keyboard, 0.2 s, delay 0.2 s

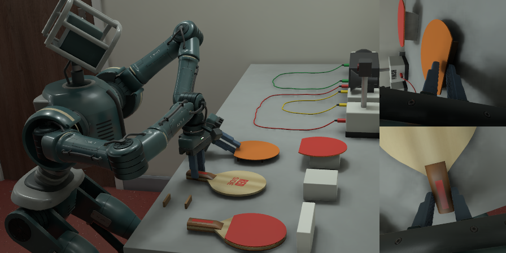R -26 695 1486, 2 100 -1, -49 0 -87, 30. L 94 694 1643, 83 51 -22, -48 86 15, 14. Base. Camera 723, -3 35 94, 100 7 0

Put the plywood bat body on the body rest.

R> r10 x30 L> a9 r9 w3
